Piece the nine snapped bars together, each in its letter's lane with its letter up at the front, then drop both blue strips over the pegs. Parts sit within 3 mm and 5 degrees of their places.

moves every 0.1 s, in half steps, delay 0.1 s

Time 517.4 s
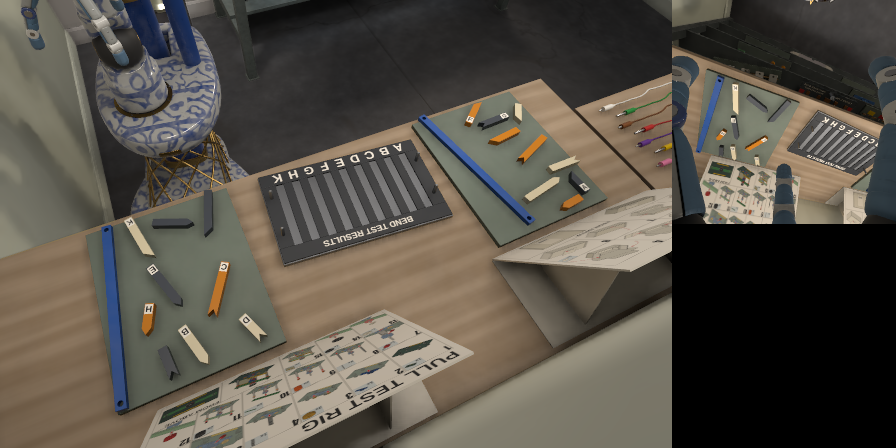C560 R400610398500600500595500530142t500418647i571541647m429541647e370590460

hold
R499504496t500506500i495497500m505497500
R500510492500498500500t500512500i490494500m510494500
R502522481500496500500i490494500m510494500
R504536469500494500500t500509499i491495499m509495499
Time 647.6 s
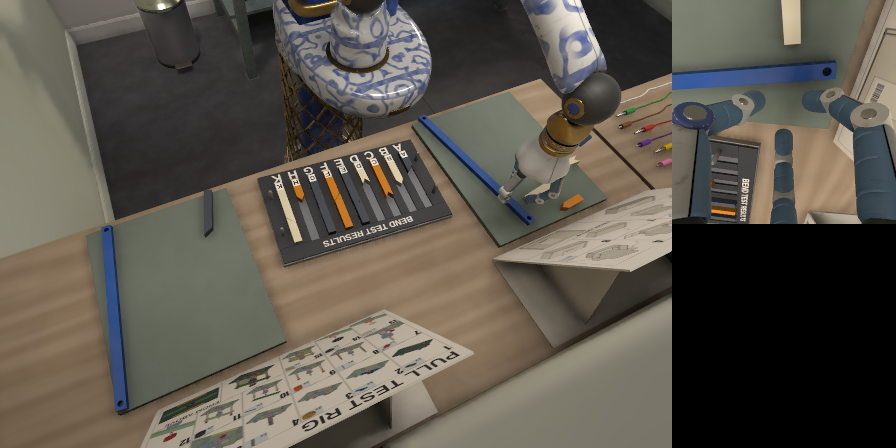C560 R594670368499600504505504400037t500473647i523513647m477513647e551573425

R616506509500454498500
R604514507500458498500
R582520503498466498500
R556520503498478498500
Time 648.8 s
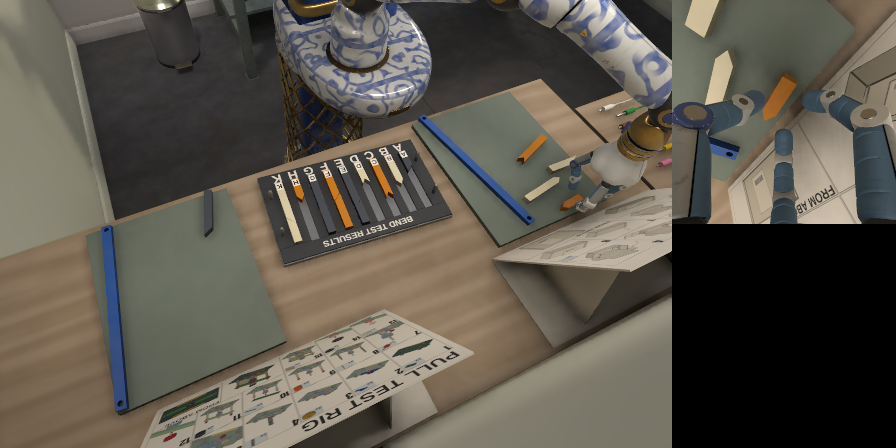C560 R628676370499600503551503414037t500473647i523513647m477513647e569596421

R500530500
R500522500
R500512500
hold
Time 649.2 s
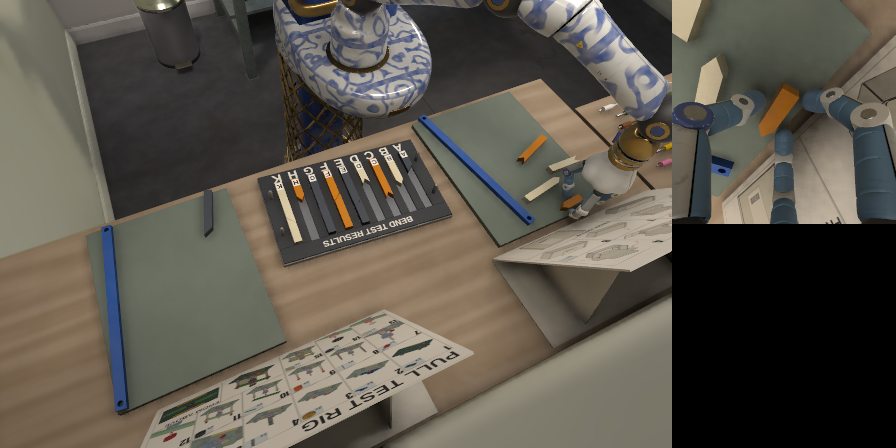C560 R628682370498600503551503414037t500473647i523513647m477513647e570599420

hold
R498500500t500504500i497499500m503498500
R498498500t500509500i492496500m508496500
Rt500504499i496498499m504498499
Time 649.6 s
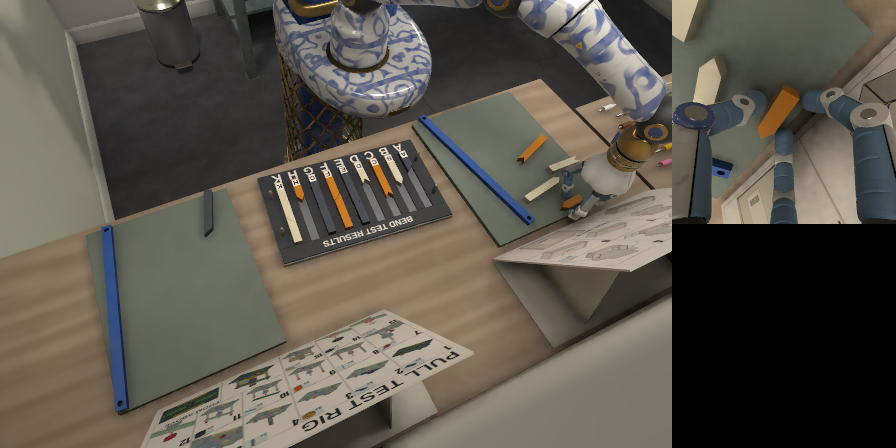C560 R628682370499600503551503414034t500475647i522513647m478513647e570599420

Rt500510496i487492494m513492494
Rt500518491i477487486m523487486
Rt500524488i472484481m528484481
R500498500i478486485m522486485
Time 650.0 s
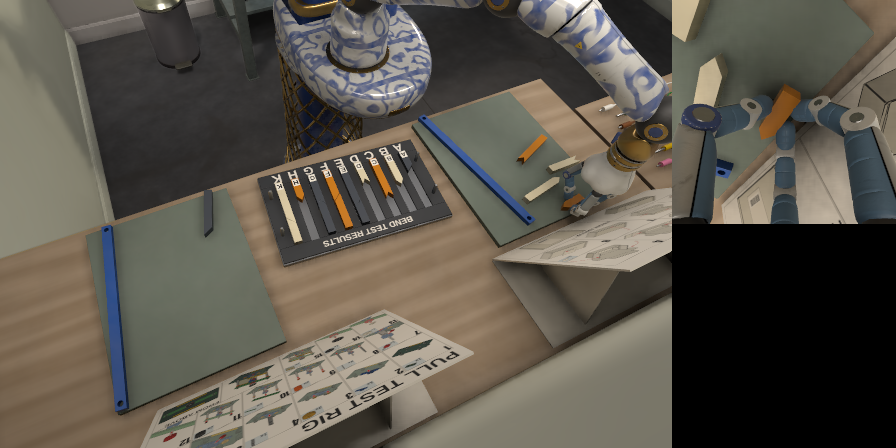C560 R627682370498600503551503414011t500481645i508508642m492508642e570599420

R500496500i484486488m516486488
R500486500
R500474500
R498460500500502500500m516486487
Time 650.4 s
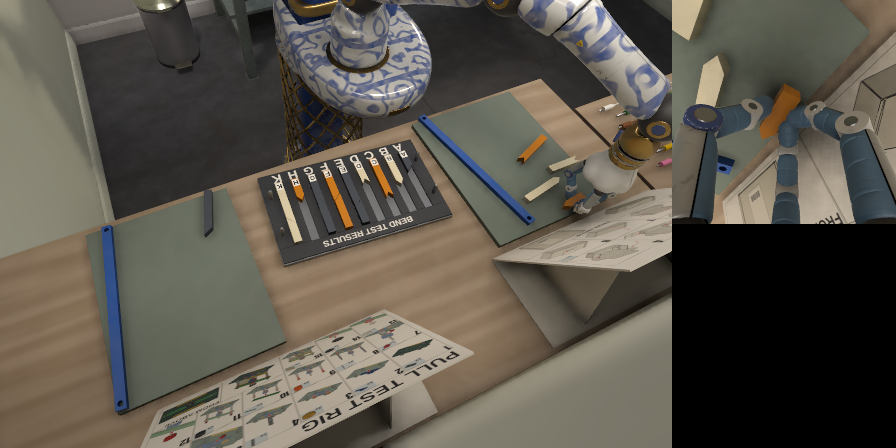C560 R628680370498600503551503414009t500482646i505508642m495508642e570598420

R492452500500506500500
R471456500500514500500
R451468498500524500500
R424482497500538502500
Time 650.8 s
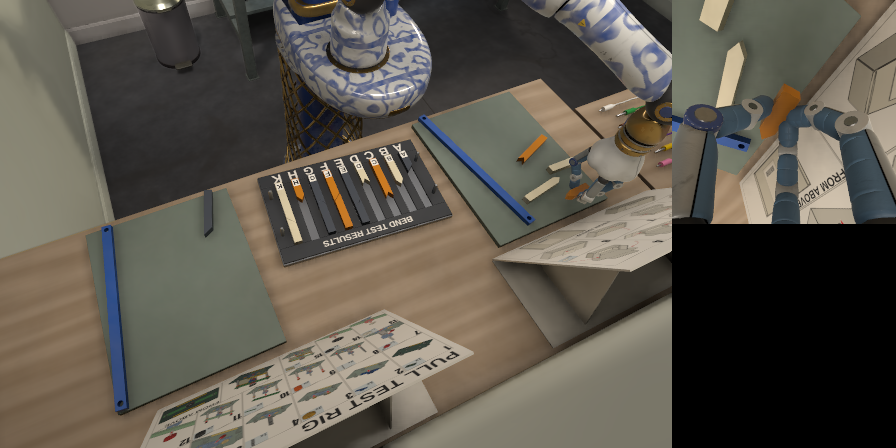C560 R623671370499600503544503410009t500482646i505508642m495508642e567592422

R402494498500550502500
R387498497500558500500
R379498496502562500500
R377498497502562502500
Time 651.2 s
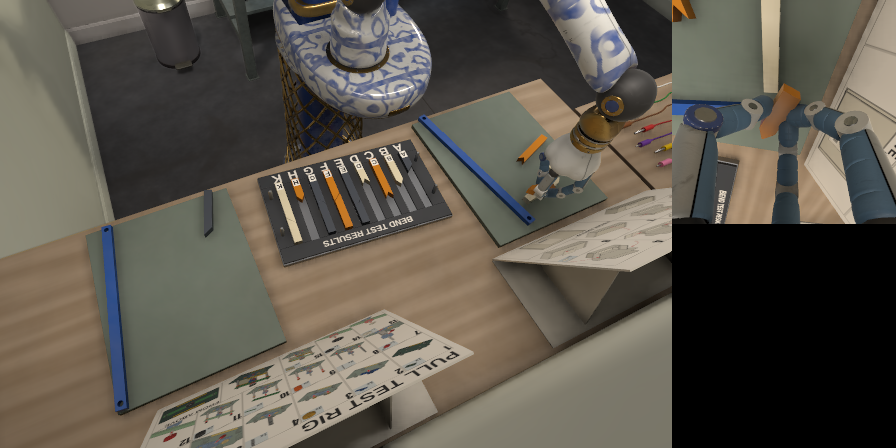C560 R601670369500600503506503400009t500482646i505508642m495508642e556577425

R377498497500562502500
R377498497500562502500
R377498497502564502500
R379500496502564500500
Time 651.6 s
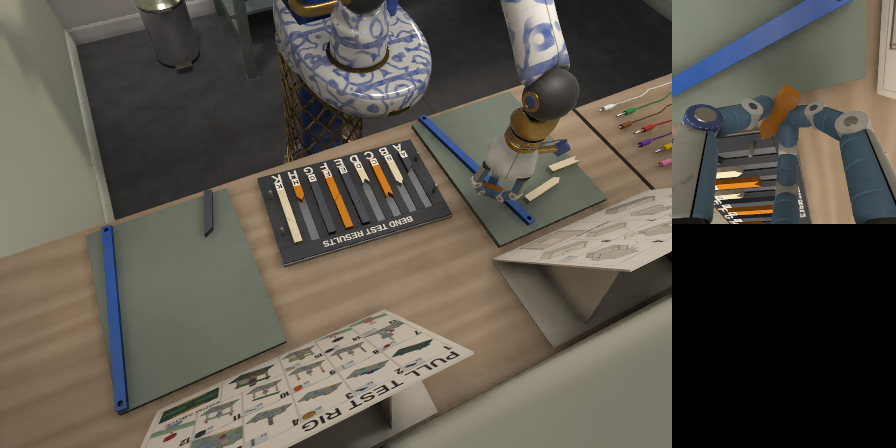C560 R574670368502600503459503409009t500482646i505508642m495508642e544566429

R379500496500562500500
R377500497500560502500
R383502498500560502500
R397510497500552502500
